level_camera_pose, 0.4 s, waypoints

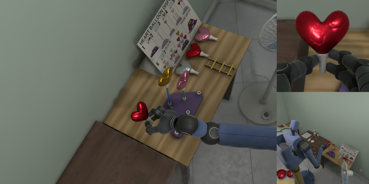R -157 1338 504, -63 68 36, 54 5 84, 13, tips 0 -18 176, 15 19 177, -15 16 177. Base. Camera 1526, -14 89 43, 99 16 0
R461835376437568536554505584013t500500500i500500500m500500500 B500500500

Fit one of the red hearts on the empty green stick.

R475827372421541545552507585000t500526487i500479491m500482492 B500501500
